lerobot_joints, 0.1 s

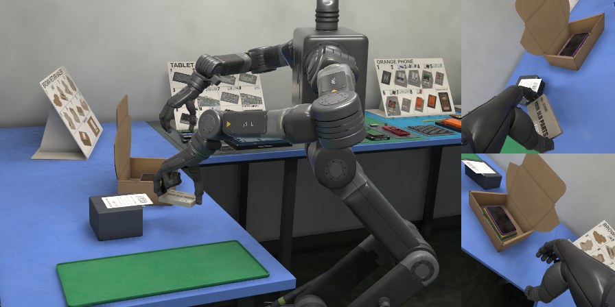R joints 58 67 -66 125 54 -60 36, 423 -221 143, 0 0 -100, 91 42 0, 62, tips 15 8 124, 21 85 125, 4 85 125, -12 86 121, -27 88 109. L joints 22 82 -38 125 59 -44 23, 383 312 104, -1 -1 -100, -91 41 1, 84, tips 15 3 124, 24 -96 125, 6 -97 125, -10 -42 56, -22 -42 51. Torso joints 284. Base. Camera 290 1723 623, -2 -96 -28, -100 1 4
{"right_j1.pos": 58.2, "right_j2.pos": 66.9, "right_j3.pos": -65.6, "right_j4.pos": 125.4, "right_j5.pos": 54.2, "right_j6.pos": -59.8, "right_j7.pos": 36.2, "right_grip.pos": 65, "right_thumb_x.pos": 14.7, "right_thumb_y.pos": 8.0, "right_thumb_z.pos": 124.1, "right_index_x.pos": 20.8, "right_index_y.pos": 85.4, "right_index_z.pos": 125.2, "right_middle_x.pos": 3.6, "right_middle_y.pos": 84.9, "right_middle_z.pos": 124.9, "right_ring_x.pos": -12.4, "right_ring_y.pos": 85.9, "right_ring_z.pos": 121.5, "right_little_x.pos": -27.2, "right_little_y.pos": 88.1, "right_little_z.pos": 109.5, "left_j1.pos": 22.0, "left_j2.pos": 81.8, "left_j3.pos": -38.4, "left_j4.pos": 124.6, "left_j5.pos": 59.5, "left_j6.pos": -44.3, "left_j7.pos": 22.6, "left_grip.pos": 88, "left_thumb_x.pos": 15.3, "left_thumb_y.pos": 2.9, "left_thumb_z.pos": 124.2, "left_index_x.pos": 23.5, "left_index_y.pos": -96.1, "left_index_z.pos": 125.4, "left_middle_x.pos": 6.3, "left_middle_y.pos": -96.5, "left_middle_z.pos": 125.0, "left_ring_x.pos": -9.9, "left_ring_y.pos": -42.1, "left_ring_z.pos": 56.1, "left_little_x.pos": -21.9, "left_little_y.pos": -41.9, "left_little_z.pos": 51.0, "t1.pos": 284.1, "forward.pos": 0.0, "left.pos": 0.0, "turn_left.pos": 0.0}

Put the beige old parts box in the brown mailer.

{"right_j1.pos": 58.2, "right_j2.pos": 66.9, "right_j3.pos": -65.6, "right_j4.pos": 125.3, "right_j5.pos": 54.2, "right_j6.pos": -59.8, "right_j7.pos": 36.1, "right_grip.pos": 64, "right_thumb_x.pos": 14.8, "right_thumb_y.pos": 8.1, "right_thumb_z.pos": 124.2, "right_index_x.pos": 20.7, "right_index_y.pos": 85.6, "right_index_z.pos": 125.2, "right_middle_x.pos": 3.6, "right_middle_y.pos": 85.0, "right_middle_z.pos": 125.0, "right_ring_x.pos": -12.3, "right_ring_y.pos": 85.4, "right_ring_z.pos": 121.5, "right_little_x.pos": -27.2, "right_little_y.pos": 88.1, "right_little_z.pos": 109.5, "left_j1.pos": 27.5, "left_j2.pos": 67.6, "left_j3.pos": -37.9, "left_j4.pos": 124.1, "left_j5.pos": 45.8, "left_j6.pos": -61.6, "left_j7.pos": 37.1, "left_grip.pos": 73, "left_thumb_x.pos": 15.1, "left_thumb_y.pos": -12.8, "left_thumb_z.pos": 125.3, "left_index_x.pos": 23.6, "left_index_y.pos": -87.8, "left_index_z.pos": 126.4, "left_middle_x.pos": 6.1, "left_middle_y.pos": -87.3, "left_middle_z.pos": 124.9, "left_ring_x.pos": -10.0, "left_ring_y.pos": -42.3, "left_ring_z.pos": 56.0, "left_little_x.pos": -21.3, "left_little_y.pos": -41.1, "left_little_z.pos": 51.4, "t1.pos": 284.1, "forward.pos": 0.2, "left.pos": 0.0, "turn_left.pos": 0.0}
